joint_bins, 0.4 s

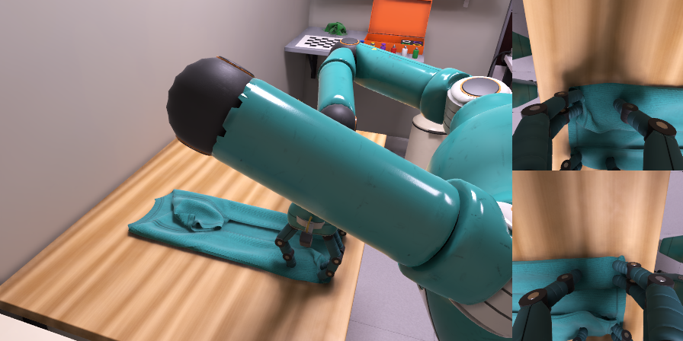R joints 113 62 -80 140 87 -83 -79, 333 -110 20, 1 0 -100, -100 -4 -1, 43, tips 0 -32 146, 12 29 146, -12 29 146. L joints 144 41 -108 129 -83 57 113, 330 15 20, 0 -1 -100, 100 3 0, 43, tips 0 31 146, 12 -29 146, -12 -29 146. Torso joints 336. Base. Camera 213 616 572, 30 -81 -50, -93 -36 2

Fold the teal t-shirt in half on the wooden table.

128 129 129 126 129 128 125 66 128 133 129 128 123 128 128 123 127 128 129 128 126 129 129 125 65 128 123 128 128 134 128 128 134 127 128 128 128 128
